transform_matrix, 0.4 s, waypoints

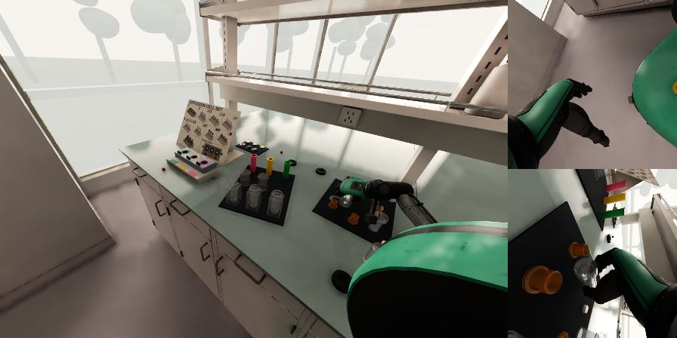R 349 -672 892, 18 -59 -79, 96 29 0, 24, tips 15 26 124, 23 65 125, 6 65 126, -10 40 61, -21 40 55. L 131 312 419, -13 16 -98, -99 7 14, 96, tips 15 12 123, 21 -106 124, 4 -106 125, -13 -107 122, -28 -104 102. Base. Head -32 28. Camera 121 -48 1344, 70 -47 -54, -53 -85 5
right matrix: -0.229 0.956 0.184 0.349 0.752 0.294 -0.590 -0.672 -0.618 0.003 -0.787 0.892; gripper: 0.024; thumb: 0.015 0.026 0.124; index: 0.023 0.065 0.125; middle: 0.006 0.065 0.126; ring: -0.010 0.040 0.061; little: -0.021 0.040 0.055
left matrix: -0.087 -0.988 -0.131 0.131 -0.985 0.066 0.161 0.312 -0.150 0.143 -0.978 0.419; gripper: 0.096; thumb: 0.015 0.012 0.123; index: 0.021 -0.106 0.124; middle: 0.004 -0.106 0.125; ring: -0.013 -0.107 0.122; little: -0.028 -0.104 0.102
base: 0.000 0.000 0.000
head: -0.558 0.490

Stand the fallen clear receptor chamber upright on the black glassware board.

right matrix: -0.222 0.970 0.095 0.354 0.903 0.241 -0.355 -0.674 -0.368 0.007 -0.930 0.904; gripper: 0.009; thumb: 0.015 0.039 0.121; index: 0.023 0.060 0.124; middle: 0.006 0.057 0.122; ring: -0.010 0.041 0.057; little: -0.021 0.041 0.052
left matrix: -0.087 -0.988 -0.131 0.131 -0.985 0.066 0.161 0.312 -0.151 0.143 -0.978 0.419
